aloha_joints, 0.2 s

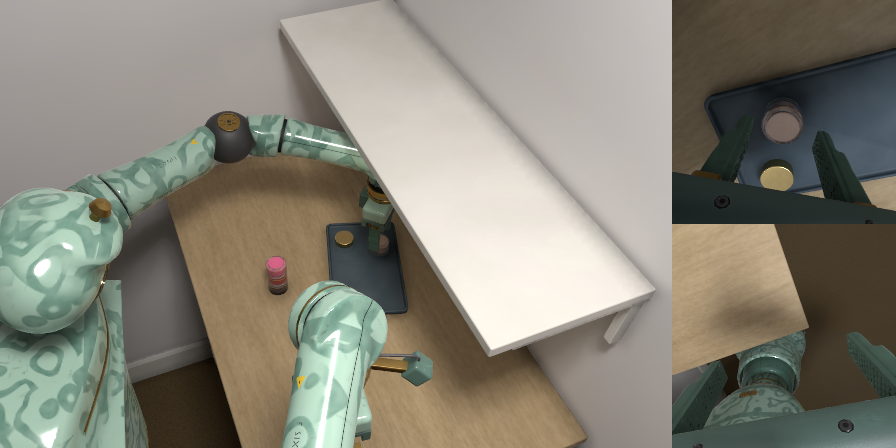R joints 144 42 -95 106 -101 128 -159, 432 -182 323, 0 0 -100, 0 -100 0, 110. L joints 108 34 -108 56 131 -96 12, 654 321 52, -1 0 -100, -61 -79 1, 55. Torso joints 217. Base. Camera 348 -500 1033, 17 65 -74, 97 -24 1
[1.891, 0.592, -1.885, 0.978, 2.288, -1.676, 0.205, 0.50, 2.507, 0.728, -1.659, 1.848, -1.762, 2.237, -2.778, 1.00, 0.217, 0.000, 0.000, 0.000]

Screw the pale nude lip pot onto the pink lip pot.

[1.860, 0.580, -1.886, 0.951, 2.271, -1.644, 0.221, 0.50, 2.507, 0.728, -1.659, 1.848, -1.761, 2.237, -2.777, 1.00, 0.217, 0.000, 0.000, 0.000]
